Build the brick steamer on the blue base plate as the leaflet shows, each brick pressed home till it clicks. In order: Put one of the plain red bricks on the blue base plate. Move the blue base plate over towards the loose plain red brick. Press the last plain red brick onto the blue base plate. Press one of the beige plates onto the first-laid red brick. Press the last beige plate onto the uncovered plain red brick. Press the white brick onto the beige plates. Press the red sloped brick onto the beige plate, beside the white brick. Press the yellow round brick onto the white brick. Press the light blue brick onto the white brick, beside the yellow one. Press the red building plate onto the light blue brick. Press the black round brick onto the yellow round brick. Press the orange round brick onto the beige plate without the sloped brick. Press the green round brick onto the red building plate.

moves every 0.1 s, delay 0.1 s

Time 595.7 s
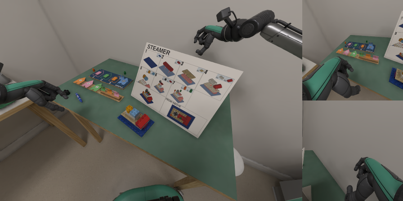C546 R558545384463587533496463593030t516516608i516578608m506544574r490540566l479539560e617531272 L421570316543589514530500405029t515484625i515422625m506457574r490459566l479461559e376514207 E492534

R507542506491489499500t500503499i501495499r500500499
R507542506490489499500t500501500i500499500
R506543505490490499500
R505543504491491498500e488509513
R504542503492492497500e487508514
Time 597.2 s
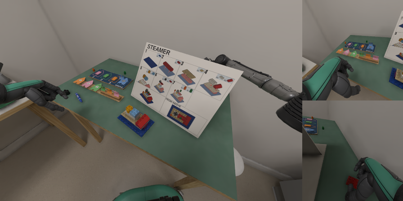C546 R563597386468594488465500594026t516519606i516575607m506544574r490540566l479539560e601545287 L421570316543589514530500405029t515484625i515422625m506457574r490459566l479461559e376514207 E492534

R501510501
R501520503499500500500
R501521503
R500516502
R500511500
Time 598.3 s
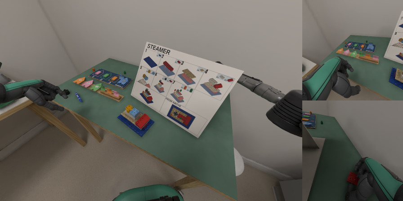C547 R563607387468594488465500594026t516519606i516575607m506544574r490540566l479539560e598549289 L421570315543589514530500405029t515484625i515422625m506457574r490459566l479461559e376514207 E492534

Rt501505500i501495500
hold
Ri501495500
Ri500495500
Ri500495500
Rt500503500i500495500
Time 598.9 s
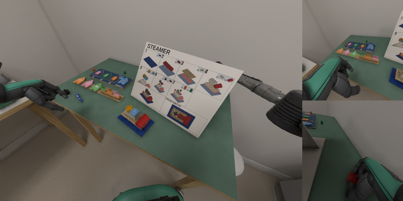C547 R563607387468594488465500594017t517524606i517568607m506544574r490540566l479539560e598549289 L421570315543589514530500405029t515484625i515422625m506457574r490459566l479461559e376514207 E492534

Rt500501500i500499500
Rt500502499i501498499m500500499l500500499
Rt500504498i501496498m500500497r500500497l500500498
Rl500500497
Rt500506498i501493497m500500497r500500497
Ri501492497m500500497r500500497l501501497
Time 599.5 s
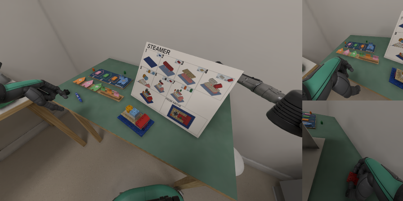C547 R563607387468594488465500594016t517525607i518567608m506544572r490540564l479539558e598549289 L421570315543589514530500405029t515484625i515422625m506457574r490459566l479461559e376514207 E492534

Rt500505498i501493497m500500497r500500497
Rt500503499i501495499m500500497r500500497l501501498
R500499500t499502499i500496499m500500497r500501498l500500498
R500493500l500501499
R500484500r500502499
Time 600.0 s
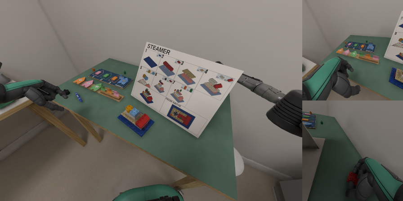C546 R563607387468594488465500594015t517525607i518567608m506544567r490540560l479540554e598549289 L421570315543589514530500405029t515484625i515422625m506457574r490459566l479461559e376514207 E492534

R500471500t500502498i501495498
R500460499
R500450499
R499446499
R497445499500501500500e504477499
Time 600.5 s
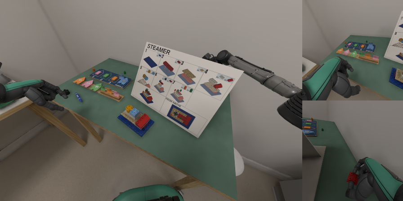C547 R564590387468594488465500594015t517525607i517567608m506544566r490542559l479541553e601542288 L421570315543589514530500405029t515484625i515422625m506457574r490459566l479461559e376514207 E492534

R496445498e503476499
R493445495500502500500
R491446493500503500500
R488446491500504500500t500503499i501494498
R484448488500505500500i501494497m500501499r499500499l500500499
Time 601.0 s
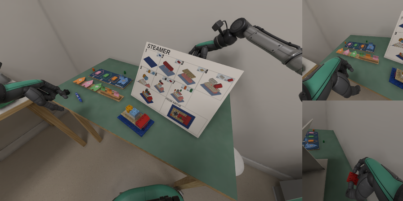C547 R561561385468594489468500595015t517525607i517567608m506544566r490542559l479541553e603531287 L421570315543589514530500405029t515484625i515422625m506457574r490459566l479461559e376514207 E492534

R478453484500506500500t500504498i501493497m500501498r499501498l500500498
R474456480500508500500t500505498m500501498e504481494
R470461476500510500500t500506497i501492496m500500498r500501498
R467465473501511500500l500501499
R464472470501511500500i501492497
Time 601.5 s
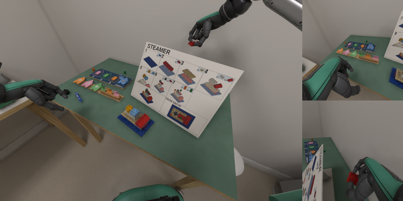C547 R548536376467594494482499598016t518525607i517567608m506545564r490543557l478541552e605522284 L421570315543589514530500405029t515484625i515422625m506457574r490459566l479461559e376514207 E492534

R462479467500512500500
R461491464500512499500
R461501462500512499500e497489499
R463512462500512499500
R466520463500512499500
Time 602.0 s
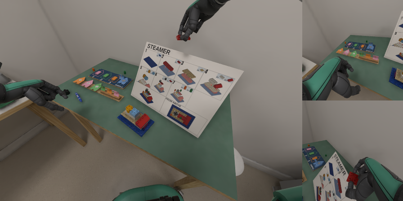C546 R528528358468595503504498600016t518525607i517567608m506545563r490543556l478542551e605516283 L421570315543589514530500405029t515484625i515422625m506457574r490459566l479461559e376514207 E492534

R468528465500511499500
R469532467500510499500
R470534468500511499500
R470535469499512500500e477496516
R470536470499512500500
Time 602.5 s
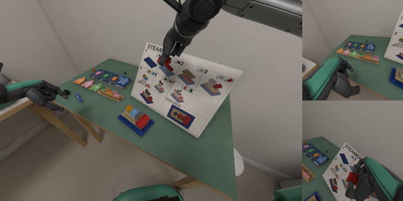C546 R511543340472595511525496597016t518525607i517567608m506545563r490543556l478542551e599515288 L421570316543589514530500405029t515484625i515422625m506457574r490459566l479461559e376514207 E492534

R470536472499513501500
R470538474499514501500
R470540476499514502500
R471542478500514502500e453510518
R474543481500514503500
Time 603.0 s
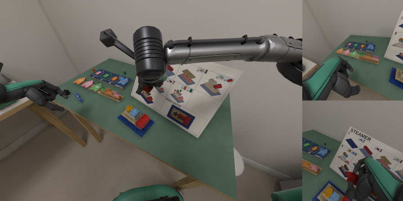C546 R495564326473595517547498588016t518525607i517567608m506545563r490543556l478542551e581517299 L421570316543589514530500405029t515484625i515422625m506457574r490459566l479461559e376514207 E492534

R480540486500511502500t498504498i501494497
R487536491499508502500t498503498
R494528496t499502499i501495498m500500501r500499501l501499501
R499520499m500500502r500499502l501499502e494507501
R500510500500500500500m500499503r500499502
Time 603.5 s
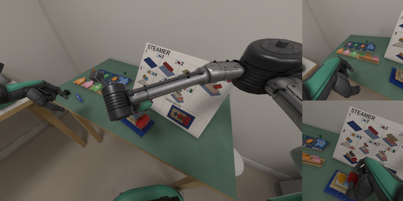C546 R485584320474594521562500578016t517525607i517567608m506545563r490543556l478542551e564527304 L421571316543589514530500405029t515484625i515422625m506457574r490459566l479461559e376514207 E492534

Rr500500502l500499502
hold
hold
hold
R501502500500501500500
R501504500
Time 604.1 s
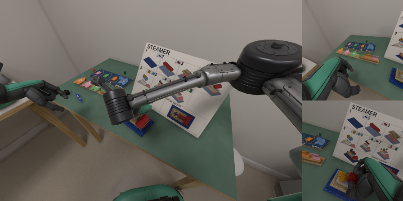C546 R485587320474594521562500578015t517525607i517567608m506544566r490542559l478540554e564527304 L421570316543589514530500405029t515484625i515422625m506457574r490459566l479461559e376514207 E492534

R500505500500501500500
R500504500
R500503501
hold
hold
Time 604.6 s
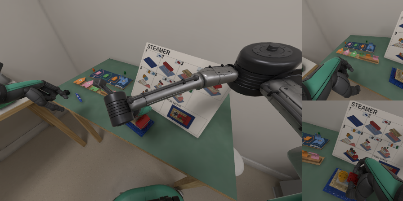C546 R485589321474594522563500577015t517525607i517567608m506544566r490542559l478540554e563528304 L421570316543589514530500405029t515484625i515422625m506457574r490459566l479461559e376514207 E492534

R499500499
R499500498
R500499498
R501499499
R502500500
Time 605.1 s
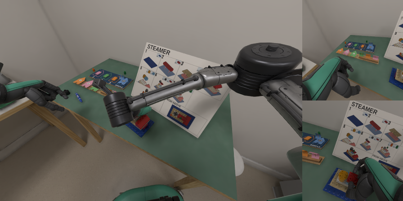C546 R485589320474594522563500577015t517525607i517567608m506544566r490542559l478540554e563528304 L421570316543589514530500405029t515484625i515422625m506457574r490459566l479461559e376514207 E492534

hold
R500501500
hold
R499499500i501497499
Rt500501500i500499500
Rt500499500i500501500
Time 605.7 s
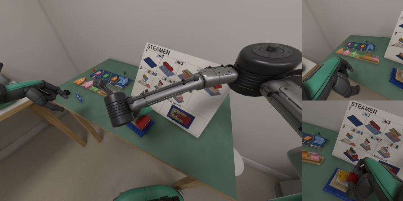C546 R485589320474594522563500577015t517525607i518567608m506544566r490542559l478540554e563528304 L421570316543589514530500405029t515484625i515422625m506457574r490459566l479461559e376514207 E492534

Rt500498500
Rt500497500i500502500
Rt499495500i499506500m500500502r500499502l500500501
Rt499496499i499507499m500500505r500500502l500499503
Ri499505499m500500506r500500503l501499504
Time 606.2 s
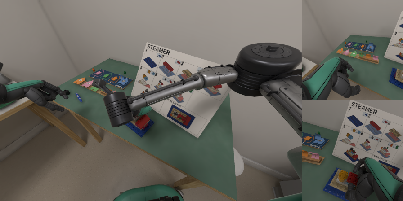C546 R485589320474594522563500577022t516520607i517571608m506544567r490542560l478540554e563528304 L421570316543589514530500405029t515484625i515422625m506457574r490459566l479461559e376514207 E492534

Rm500500505r500500503l501499504
Rm500500503l501500502
R501499500r500500502l500500502
R501496500m500500501
R501492501r500499501
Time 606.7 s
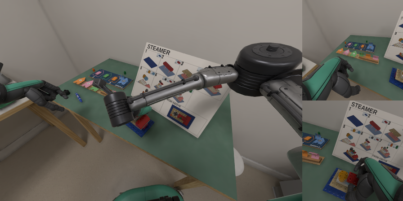C546 R486588320474594522563500577025t516519606i516574607m506543574r490542564l479539559e563528304 L421570316543589514530500405029t515484625i515422625m506457574r490459566l479461559e376514207 E492534

R502491503r500499501
R505493506
R509498511r500499501
R511502514
R508505510
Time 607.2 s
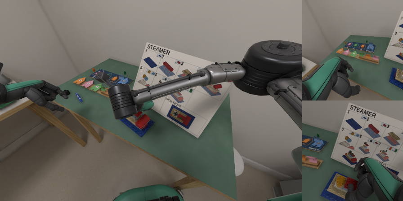C546 R488586324474594522563500577025t516519606i516574607m506543574r490540566l478539560e566527304 L421570316543589514530500405029t515484625i515422625m506457574r490459566l479461559e376514207 E492534

R504506503
R501507500
R500507499
R500508499t501500500e499500501
R500510500
